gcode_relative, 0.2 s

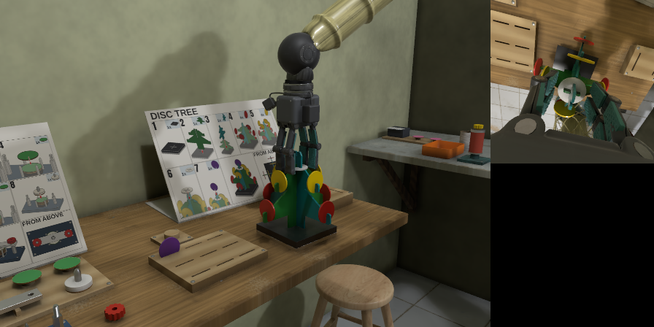R 624 112 172, 0 1 -100, -17 -99 -1, 58. Camera 102 863 411, 65 -72 -25, -75 -67 -2

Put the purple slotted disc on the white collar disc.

G91 G1 X0.3 Y-0.3 Z20.9
